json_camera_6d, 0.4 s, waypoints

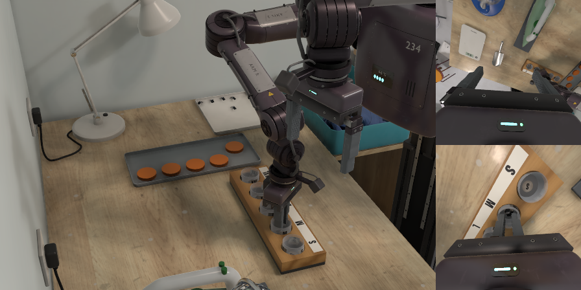R 152 183 1420, 1 84 54, -54 46 -71, 14. L 161 4 934, 1 85 53, -59 -43 68, 110. Base. Camera 1774, -1 -84 -53
{"right": {"position": [0.152, 0.183, 1.420], "rotation": [0.843, 0.281, -0.459, -0.537, 0.457, -0.709], "gripper": 0.014}, "left": {"position": [0.161, 0.004, 0.934], "rotation": [-0.806, 0.323, -0.496, -0.592, -0.425, 0.685], "gripper": 0.110}, "base": [0.000, 0.000, 0.000]}

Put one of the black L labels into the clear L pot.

{"right": {"position": [0.138, 0.141, 1.433], "rotation": [0.844, 0.278, -0.459, -0.537, 0.453, -0.711], "gripper": 0.014}, "left": {"position": [0.161, 0.004, 0.934], "rotation": [-0.806, 0.324, -0.496, -0.592, -0.425, 0.685], "gripper": 0.110}, "base": [0.000, 0.000, 0.000]}
